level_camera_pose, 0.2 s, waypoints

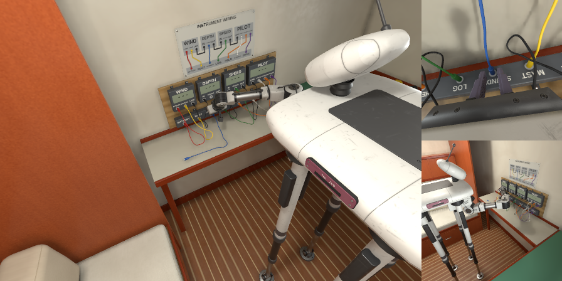R -70 820 1122, -26 79 56, -90 0 -43, 25. Base. Camera 1705, -7 68 73, 99 11 0
R482705530474579556410500457025 B500500500

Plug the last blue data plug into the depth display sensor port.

R487702521473579555410499457025
